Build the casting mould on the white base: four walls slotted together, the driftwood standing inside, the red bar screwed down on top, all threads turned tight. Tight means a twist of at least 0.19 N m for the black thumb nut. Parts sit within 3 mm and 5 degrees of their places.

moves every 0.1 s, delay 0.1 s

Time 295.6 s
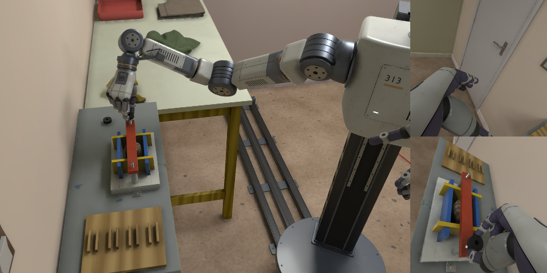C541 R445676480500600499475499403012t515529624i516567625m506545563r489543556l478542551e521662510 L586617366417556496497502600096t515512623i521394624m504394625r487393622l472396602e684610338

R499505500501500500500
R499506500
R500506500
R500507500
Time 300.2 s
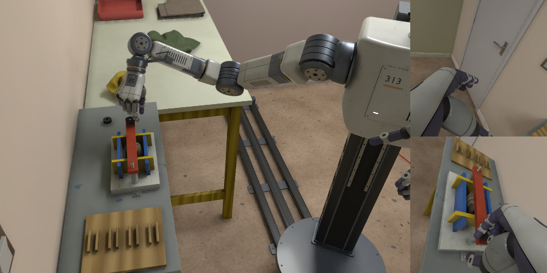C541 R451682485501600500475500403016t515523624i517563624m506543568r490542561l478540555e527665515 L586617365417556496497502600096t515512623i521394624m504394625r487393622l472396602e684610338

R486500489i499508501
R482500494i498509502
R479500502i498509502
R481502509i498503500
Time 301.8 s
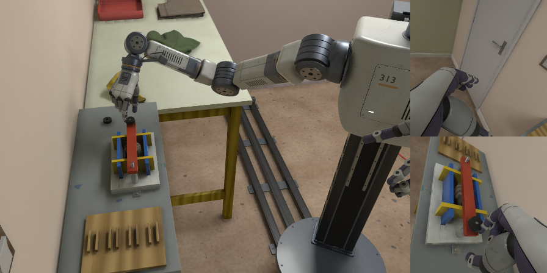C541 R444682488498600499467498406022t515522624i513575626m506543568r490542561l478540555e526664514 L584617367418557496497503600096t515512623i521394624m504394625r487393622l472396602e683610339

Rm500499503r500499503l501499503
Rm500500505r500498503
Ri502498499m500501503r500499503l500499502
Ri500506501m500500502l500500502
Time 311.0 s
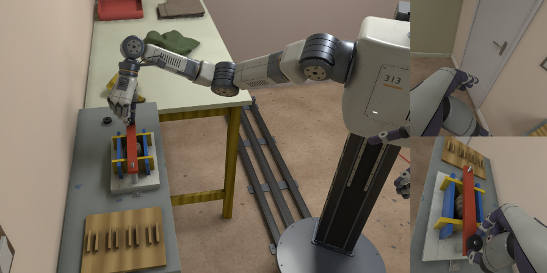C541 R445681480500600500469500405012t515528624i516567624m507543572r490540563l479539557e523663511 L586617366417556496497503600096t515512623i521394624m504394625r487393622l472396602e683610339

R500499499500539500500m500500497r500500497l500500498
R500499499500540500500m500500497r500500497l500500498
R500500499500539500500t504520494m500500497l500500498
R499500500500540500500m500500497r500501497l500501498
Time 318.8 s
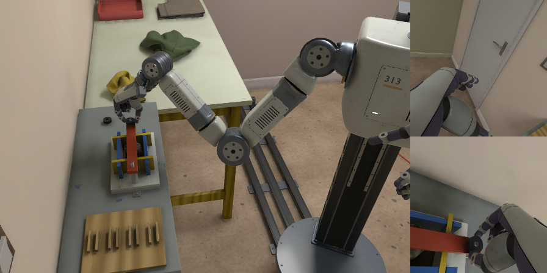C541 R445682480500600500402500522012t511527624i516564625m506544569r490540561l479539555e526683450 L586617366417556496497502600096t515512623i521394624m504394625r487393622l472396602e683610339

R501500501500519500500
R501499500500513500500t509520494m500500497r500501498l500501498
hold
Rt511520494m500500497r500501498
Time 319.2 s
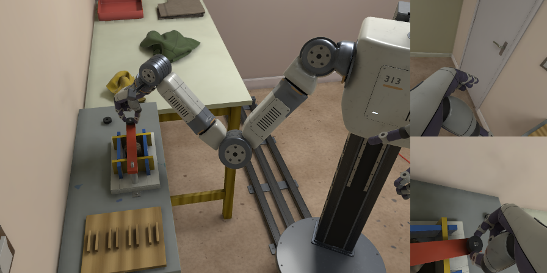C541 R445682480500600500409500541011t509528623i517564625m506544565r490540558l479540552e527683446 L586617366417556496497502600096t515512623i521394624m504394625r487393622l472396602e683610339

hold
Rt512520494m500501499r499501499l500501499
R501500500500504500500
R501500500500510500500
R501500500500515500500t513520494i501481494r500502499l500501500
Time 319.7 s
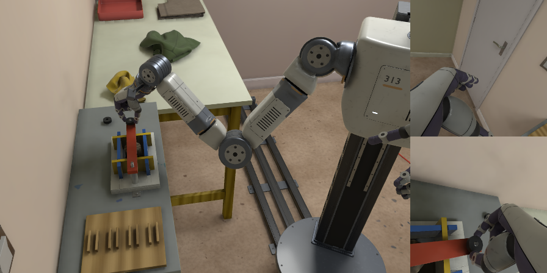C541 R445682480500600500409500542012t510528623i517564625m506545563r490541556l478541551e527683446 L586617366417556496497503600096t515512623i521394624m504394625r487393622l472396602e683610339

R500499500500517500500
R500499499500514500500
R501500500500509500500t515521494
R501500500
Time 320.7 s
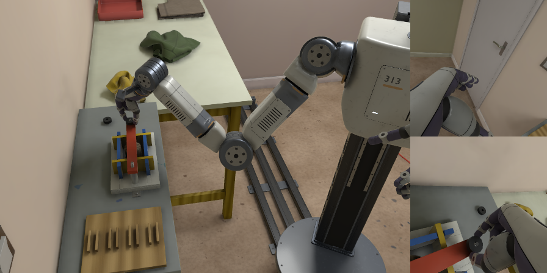C541 R445681480500600499421500561014t509526624i516565626m506545563r490543556l478542551e527681443 L586617366417556496497502600096t515512623i521394624m504394625r487393622l472396602e683610339

Rt503494500i500507500m500499503r500499502l500499501
Rt504495500i499506499m500499506r500496503l500500503
Rt503498501i499504500m500500506r500499505l500499504
Rt503500501i500501500m500500506r500499504l501497504
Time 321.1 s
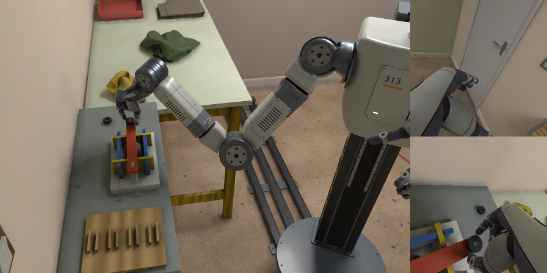C541 R445681480500600499421500561022t512521624i515572625m506544567r490541558l478541553e527681443 L586617366417556496497503600096t515512623i521394624m504394625r487393622l472396602e683610339

Ri500499500m500500505r500501505l501498505
R500499500i500499500m500500502
Rm500500502r500500503
Rm500500502r500500502l500500502
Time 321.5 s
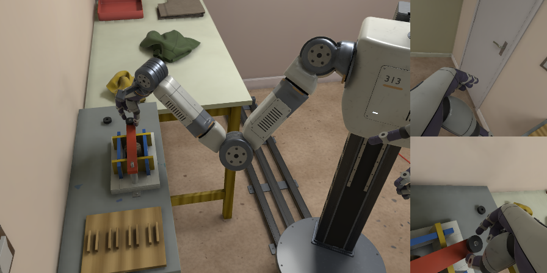C541 R445681480500600499421500561022t514521625i515573625m506544572r490541564l478539558e527681443 L586617366417556496497503600096t515512623i521394624m504394625r487393622l472396602e683610339

hold
Rr500499501
Rr500499501
R500498500t501499500i500501500
R500490500500499499500
R498481501500497500500
R493479507500492500500
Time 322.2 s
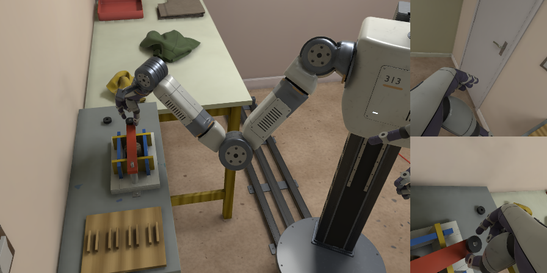C541 R445680480500600500421501561023t515520625i515574626m506544574r490540566l478539560e526681443 L586617366417556496497503600096t515512623i521394624m504394625r487393622l472396602e683610339

R487484515500487500500i500499500
R481495521500483500500
R478504523500480500500
R479511522500479500500
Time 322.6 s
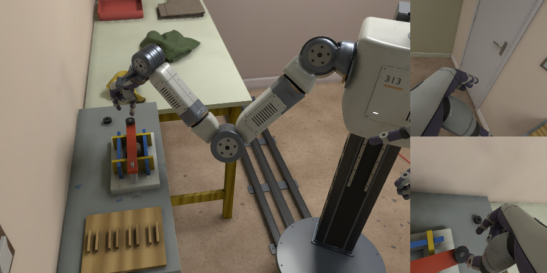C541 R441674484500600500413501549023t515520625i515573626m506544574r490540566l478539560e520676448 L586617366417556496497502600096t515512623i521394624m504394625r487393622l472396602e683610339

R480513521500479501500
R482514520500480501500
R482514520500480501500
R482515520501480500500
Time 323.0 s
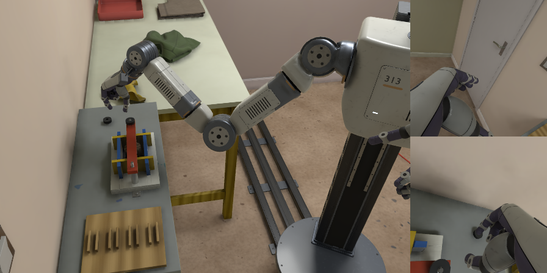C541 R433679492501600500403501523023t515520625i515573626m506544574r490540566l478539560e516674457 L586617366417556496497502600096t515512623i521394624m504394625r487393622l472396602e683610339

R482517519500480500500
R482518519500479501500
R483519519500479501500
R482520520500480501500
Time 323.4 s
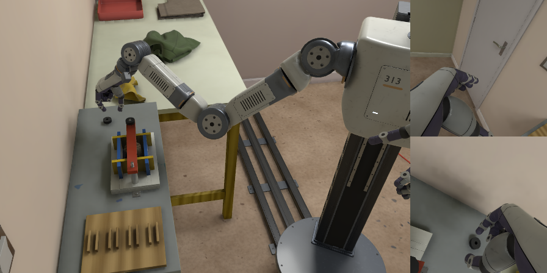C541 R426685499501600500400501496023t515520625i515573626m506544574r490540566l478539560e513671467 L586617366417556496497502600096t515512623i521394624m504394625r487393622l472396602e683610339

R482522520500481500500
R486521515500486501500
R491518510500491501500
R496511504500496501500
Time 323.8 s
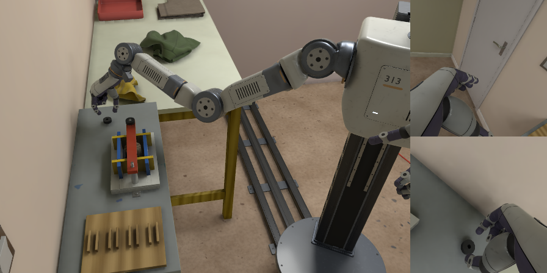C541 R419693507500600500404501471023t515520625i515573626m506544574r490540566l478539560e509665478 L586617366417556496497503600096t515512623i521394624m504394625r487393622l472396602e683610339

hold
hold
R500500500
hold
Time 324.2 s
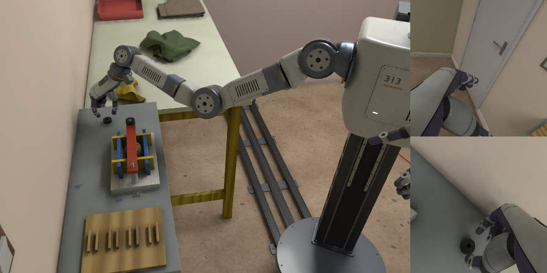C541 R418696507500600500405500468023t515520625i515573626m506544574r490540566l478539560e509664479 L586617366417556496497502600096t515512623i521394624m504394625r487393622l472396602e683610339

R500504500
R500511500
R500517500500499499500
R500518500
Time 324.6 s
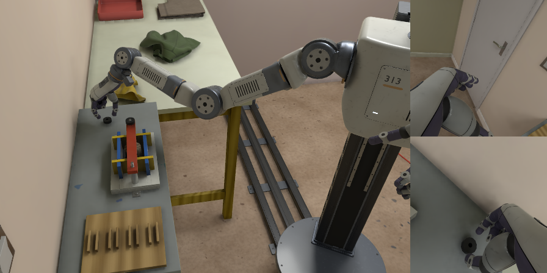C541 R418698507500600500405500468023t515520625i515573626m506544574r490540566l478539560e509664479 L586617366417556496497502600096t515512623i521394624m504394625r487393622l472396602e683610339

R500514500
hold
hold
hold
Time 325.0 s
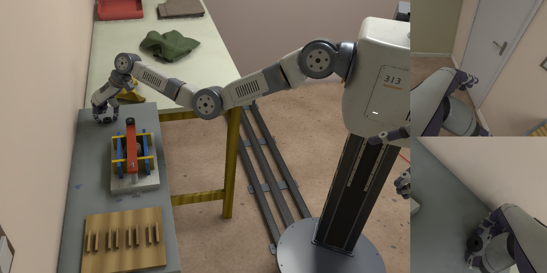C541 R418702507500600500406500467023t515520625i515573626m506544574r490540566l478539560e510665480 L586617366417556496497503600096t515512623i521394624m504394625r487393622l472396602e683610339

R500501500t500506500i500495500
hold
Rt500506500i500494500
Rt500505500i500494500
Rt500505500i500494500
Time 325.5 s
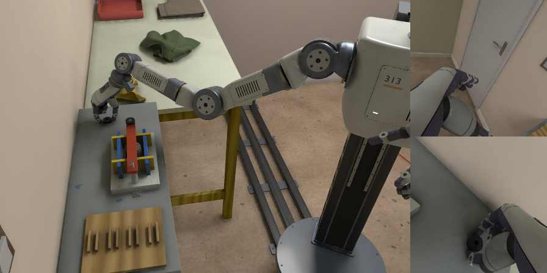C541 R418702507500600500406500467016t515526625i515570626m506544574r490540566l478539560e510665480 L586617366417556496497502600096t515512623i521394624m504394625r487393622l472396602e683610339

Rt500503500i500496500
Rt500506498i501493498m500500499r500500499l501500499
Rt500512496i501487496m500500497r500500497l501500497
Rt501516495i502483495
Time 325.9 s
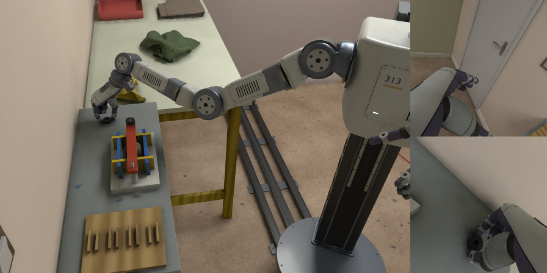C541 R418702507500600500406500467013t516528625i515568626m506544574r490540566l478539560e510665480 L586617366417556496497502600096t515512623i521394624m504394625r487393622l472396602e683610339

Rm500500497r500500497l501500497
Rt501516495i503483495m500500497r500500497l501500497
Rm500500497r500500497
Rm500500497r500500497l500500498
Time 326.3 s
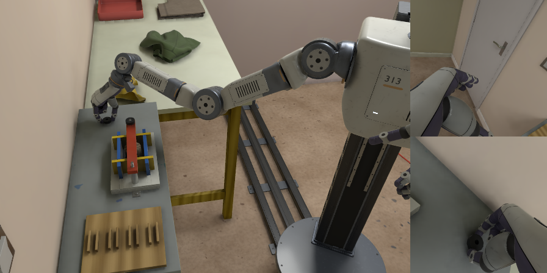C541 R418702507500600500406500467011t515529624i515567626m506544570r490540562l479539556e510665480 L586617366417556496497502600096t515512623i521394624m504394625r487393622l472396602e683610339

Rm500500497r500500497l500500498
hold
R500499500t501515496m500500497r500501498l500501498
R501491498500499500500
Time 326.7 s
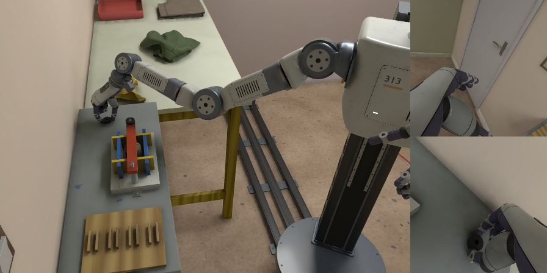C541 R418702508500600500406500467011t515529624i516567626m506544566r491540558l479539553e510665480 L586617366417556496497502600096t515512623i521394624m504394625r487393622l472396602e683610339

R502481495500497500500
R507470485500492500500m500501498r499501499l500501499
R512465473500488500500
R518466461500485500500
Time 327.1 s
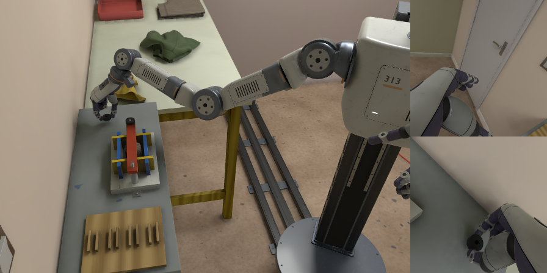C541 R419697505500600500407500463012t515529624i516566626m506544564r490541557l479540552e509665479 L586617366417556496497503600096t515512623i521394624m504394625r487393622l472396602e683610339

R520470454500483500500r500502499l500501499
R522475450499481500500
R523479449499481500500
R524483449499480499500
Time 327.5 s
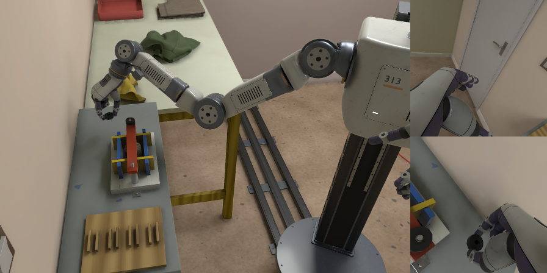C541 R426685489499600501417500444012t515529624i516566626m506545563r490543556l478542551e511668472 L586617366417556496497502600096t515512623i521394624m504394625r487393622l472396602e683610339

R523484448499480499500
R523486448499479500500
R523487447499480500500
R524490447500480500500
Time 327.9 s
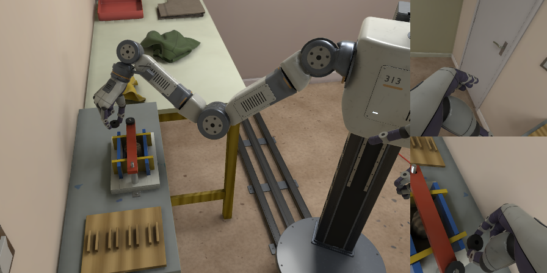C541 R435678470499600500434500425012t515529624i516566626m506545563r490543556l478542551e513671464 L586617366417556496497503600096t515512623i521394624m504394625r487393622l472396602e683610339

R524490446500480500500e506506487
R525492445499481499500e508509500
R525495446499482499500e508510507
R523499450499484499500e507509506
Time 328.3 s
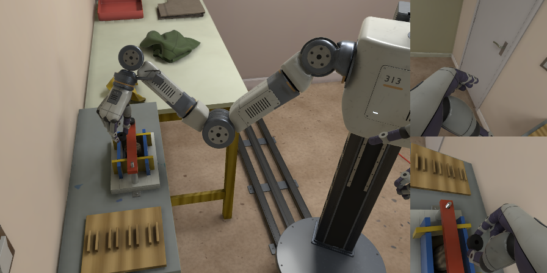C541 R445674450499600501455500410012t515529624i516566626m506545563r490543556l478542551e516674460 L586617366417556496497502600096t515512623i521394624m504394625r487393622l472396602e683610339

R520502455499486500500e506508506
R514507467499491500500e506507510
R509511481499495499500e506506514
R503508493499498499500e503504510
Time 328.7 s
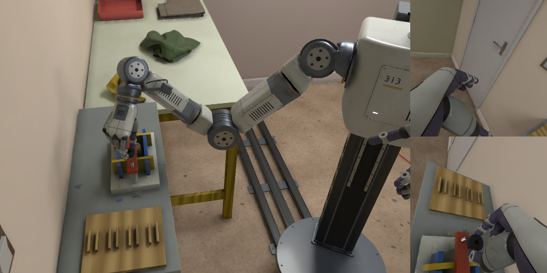C541 R453675433499600500473500404012t515529624i516566626m506545563r490543556l478542551e518677463 L586617366417556496497502600096t515512623i521394624m504394625r487393622l472396602e683610339

R501504498e501502505
hold
hold
hold
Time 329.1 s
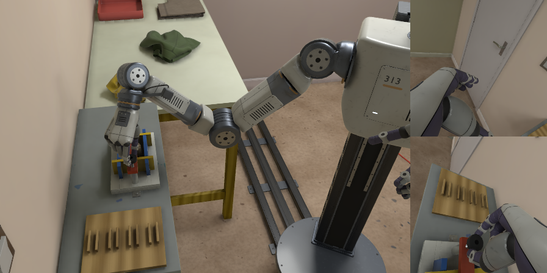C541 R454677431500600500474500403012t515529624i516566626m506545563r490543556l478542551e519678465 L586617366417556496497503600096t515512623i521394624m504394625r487393622l472396602e683610339

R500501501
R500503501e501500506
R500505501500499500500e501500510
R500505501e501500512
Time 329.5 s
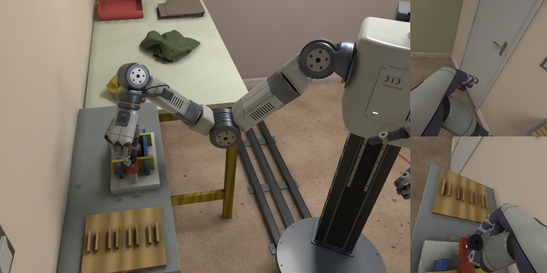C541 R454677431500600500474500403012t515529624i516566626m506545563r490543556l478542551e519679466 L586617366417556496497503600096t515512623i521394624m504394625r487393622l472396602e683610339

R499505500e501501510
R500506500e501501510
R500506500e501501510
R500505500e502501511
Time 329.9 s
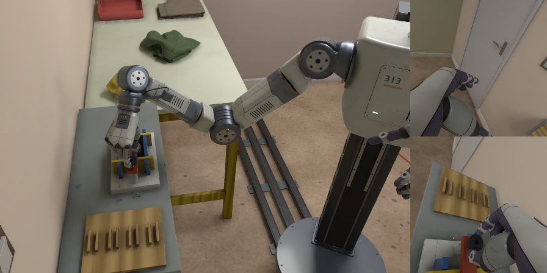C541 R454679431500600500475500403012t515529624i516566626m506545563r490543556l478542551e520679470 L586617366417556496497502600096t515512623i521394624m504394625r487393622l472396602e683610339

R500504500e501500508
hold
hold
hold
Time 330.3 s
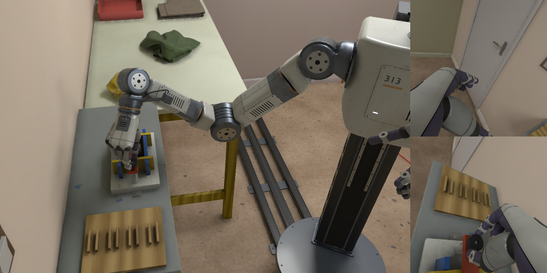C541 R454681431500600500475500403012t515529624i516566626m506545563r490543556l478542551e520679473 L586617366417556496497503600096t515512623i521394624m504394625r487393622l472396602e683610339

R500500500501500500500t501508498i501492498
R501500500t500501500i500500501e499498508
R501500501t500498500i500502500e499498512
R502500503t500496500i500504500e500498514
R502500504t500495500i500504499e501498512
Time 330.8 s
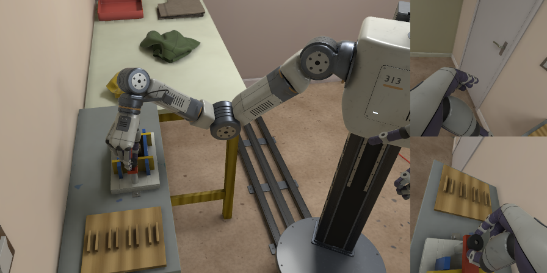C541 R454681431500600501475501403014t515528624i515569626m506545563r490543556l478542551e520678475 L586617366417556496497502600096t515512623i521394624m504394625r487393622l472396602e683610339

R501500505e500497513
R495500507e498494514
R491500510i501499500e496493512
R491500514i501497500
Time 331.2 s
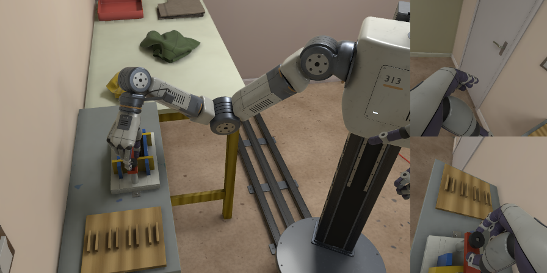C541 R454681433500600501475500403022t515523624i515575626m506545563r490543556l478542551e520677480 L586617366417556496497502600096t515512623i521394624m504394625r487393622l472396602e683610339

R495500518
R502500518i500494499e504499515
R509500517i501491499e507500522
R515500512i502490499e509500525
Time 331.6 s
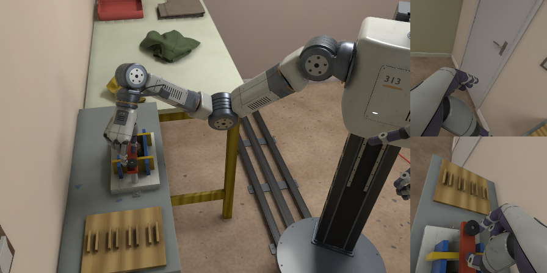C541 R451681438500600500475500403024t515523624i514579626m506545563r490543556l478542551e519676484 L586617365418556496497502600096t515512623i521394624m504394625r487393622l472396602e683610339

R520500507i503488499e510501523
R522500498i503494500e510504514
R518500491
R510501485i500502501m500499502r500499501l500499501
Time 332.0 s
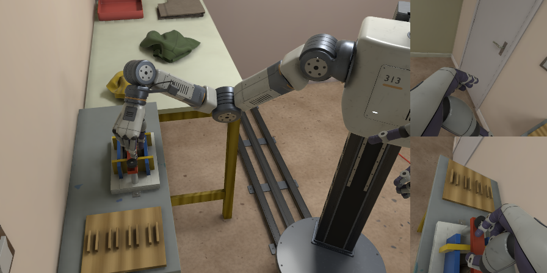C541 R458681441500600500475500403018t515523624i516567625m506545563r490543556l478542551e522676493 L586617366417556496497503600096t515512623i521394624m504394625r487393622l472396602e683610339

R503502483i499503500m500499505r500499502l501497503
R496500483i499504500m500498507r500498506l500499504
R491499485i499504500m500500506
R486500489r500499504l500500503
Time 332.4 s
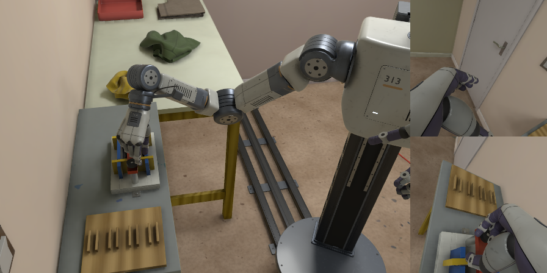C541 R460681435500600501475501403018t515523624i516568625m506543568r490541559l478540553e522677491 L586617366417556496497503600096t515512623i521394624m504394625r487393622l472396602e683610339

R482500495500501500500i498505501l501499502
R481500503r500500501l501500501
R484501510i498500500l501500501
R490500515i499498499l500500501
